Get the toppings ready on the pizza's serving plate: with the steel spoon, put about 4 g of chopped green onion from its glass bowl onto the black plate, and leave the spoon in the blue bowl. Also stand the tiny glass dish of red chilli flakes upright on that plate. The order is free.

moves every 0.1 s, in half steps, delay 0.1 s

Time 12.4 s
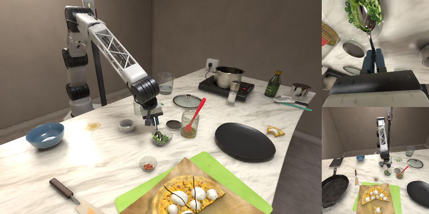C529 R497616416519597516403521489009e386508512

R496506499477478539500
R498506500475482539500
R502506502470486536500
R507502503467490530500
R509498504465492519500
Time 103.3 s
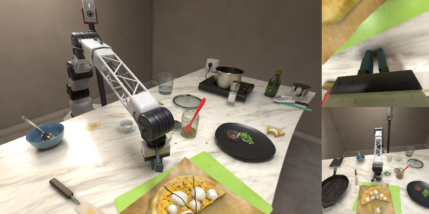C529 R499628361500600500405500469015e404537479

R500502500
hold
hold
R500500500500500500492
hold
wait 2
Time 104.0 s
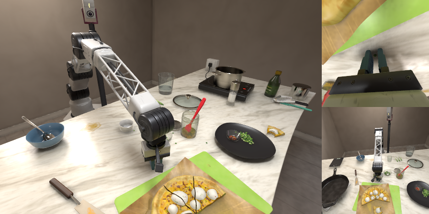C529 R499628361500600500405500469015e404537479

hold
hold
R500484500
R500466500
R502446500
R500440500
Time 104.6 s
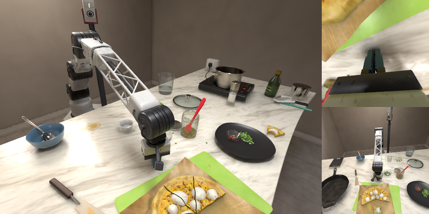C529 R499624361500600500405500469005e403536479

R500444500
R500458500
R500480500
R500492500
hold
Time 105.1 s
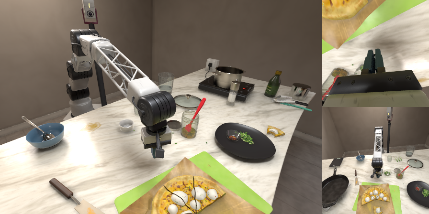C529 R499613361500600500405500469005e402534481

hold
hold
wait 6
R503496518500494500500
R508490541500484500500
R514484575500468500500
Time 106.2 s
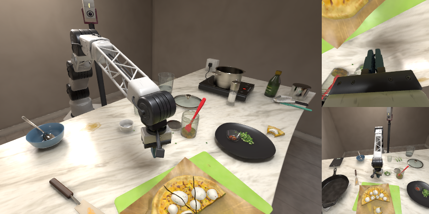C529 R499613363500600500405500468005e402533482

R516484599500456500500
R520486620500448500500
R521496622500448500500
R515528595500460500500
R509554559500476500500
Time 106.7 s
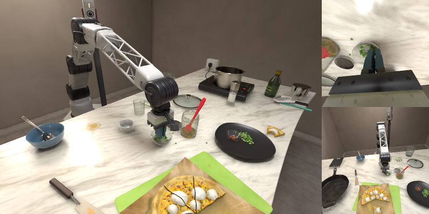C529 R503610388500600500425500434005e399520498

R505564528500488502500
R501550508
R500532500502500500500
hold
hold
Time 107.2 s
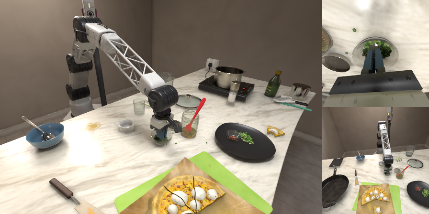C529 R505622397500600500433500426005e401520501

hold
hold
hold
hold
hold
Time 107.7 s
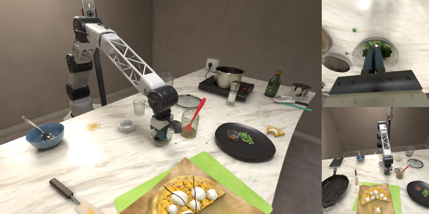C529 R505622397500600500433500426005e401520501

R500500498500500500511
hold
R500500500
hold
hold
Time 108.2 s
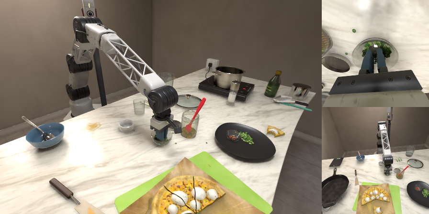C529 R505622396500600500433500426016e401520501

hold
hold
hold
R500482500500498500500
R496460503500494500500
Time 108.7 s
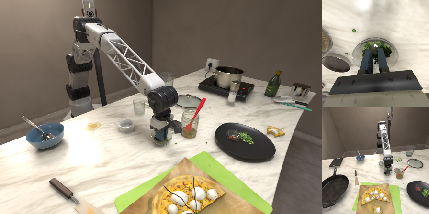C529 R505622396500600500433500426016e401520501

R480442512500488500500
R458444524500480500500
R428464540500472500500
R404494554500468500500
R397516560500468500500e433436553
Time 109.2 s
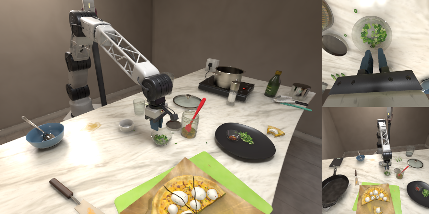C529 R496611401500600500444500417016e392511507

R405526556500472500500
R437548536500482502500
R471562518500492502500
R487566508
R491552504
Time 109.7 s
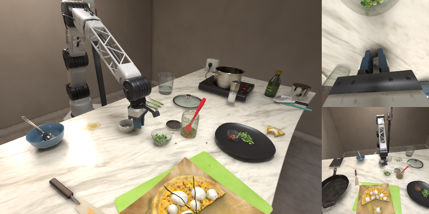C529 R477620412500600500462500407016e381502516

R489532504
R487514505
hold
hold
hold
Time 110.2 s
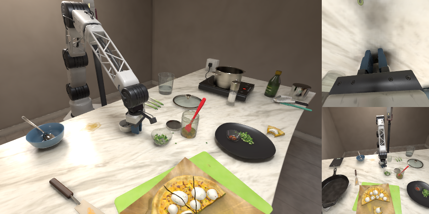C529 R474628413500600500462500407016e381502515

R500500502500500500491
hold
R500500500
hold
hold
hold
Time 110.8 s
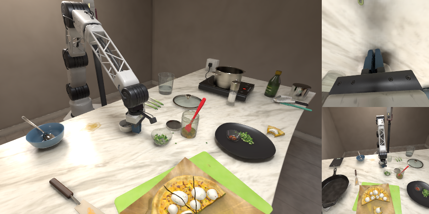C529 R474628414500600500462500407004e381502515

hold
hold
hold
R508488497
R515472493
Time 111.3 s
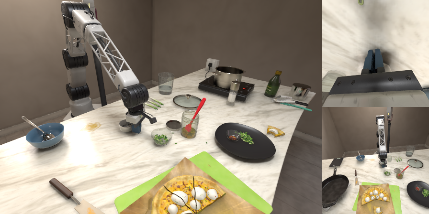C529 R474628414500600500462500407004e382502515

R521450492
R521438492
R519440492
R515456493
R508478497
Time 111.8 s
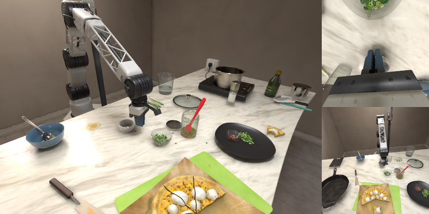C529 R479614412500600500462500407004e381501516

R502492498
hold
R500500500
hold
R496508501500500500505
R492522503
R487538505500500500509
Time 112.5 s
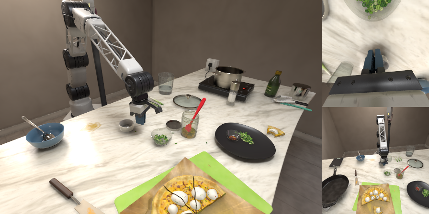C529 R479613411500600500462500407004e381501516

R481550506
R481550506500500500511
R485542507
R489532506
R492524503
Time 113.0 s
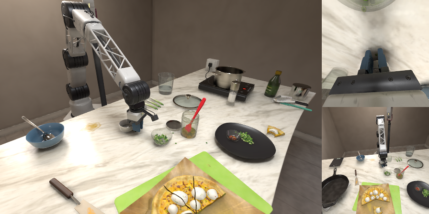C529 R475624413500600500462500407015e381502515

R496516501
R498508500
hold
hold
hold
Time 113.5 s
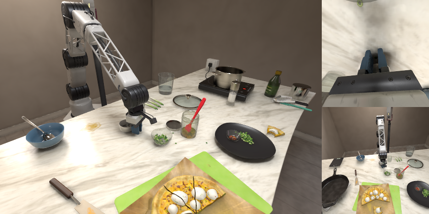C529 R474628413500600500462500407015e382503514

R500500500500500500492
hold
hold
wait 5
R502486500
R506468499
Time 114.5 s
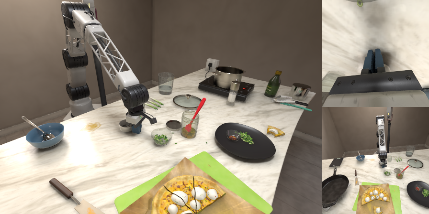C529 R474628413500600500462500407005e382503514

R515448495
R523440490
R523444490
R519458492
R511476496
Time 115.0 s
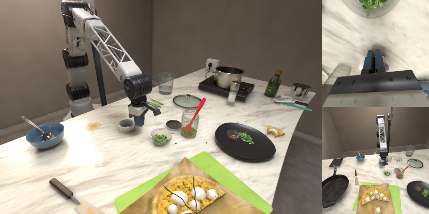C529 R479615411500600500462500407005e381502516

hold
hold
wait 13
R512494490
R531488480500502500500
R555486466500504500500
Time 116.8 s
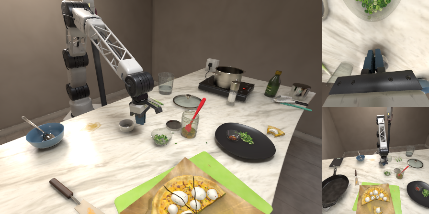C529 R480612410500600500462500407005e382502516

R577486453500504500500
R592494446500506500500
R593506450
R567534465500504498500
R535558481
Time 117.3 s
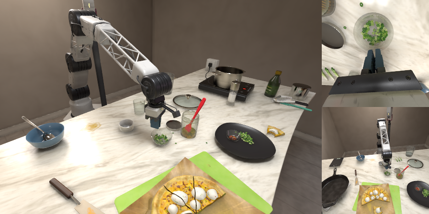C529 R500610399499600500458500409005e395513505

R513560492
R504546497
R500524500
hold
R500500500
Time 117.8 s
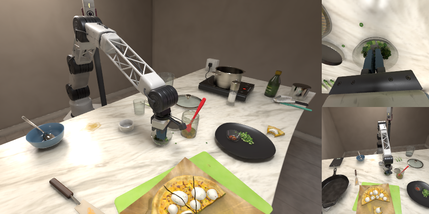C529 R505622396500600500457500409005e401519501

hold
hold
hold
hold
hold
R500500500500500500510
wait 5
